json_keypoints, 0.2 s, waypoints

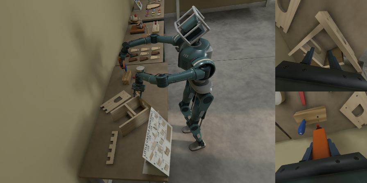R 644 -419 274, 41 -10 -90, 24 97 0, 42. L 562 45 191, 30 19 -93, -87 46 -19, 45. Base. Camera 547 1269 1386, 0 -73 -68, -97 16 -17
{"right": {"points": [593.9, -406.5, 382.2, 636.2, -449.0, 273.7, 651.1, -389.0, 273.7]}, "left": {"points": [525.7, 22.7, 302.9, 533.5, 60.2, 184.6, 590.2, 30.4, 196.9]}, "base": [0.0, 0.0, 0.000]}

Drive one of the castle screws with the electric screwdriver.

{"right": {"points": [593.5, -406.7, 383.2, 637.0, -444.3, 274.7, 649.6, -393.6, 274.7]}, "left": {"points": [541.7, 6.3, 296.7, 560.1, 53.4, 183.1, 608.4, 10.5, 191.8]}, "base": [0.0, 0.2, 0.000]}
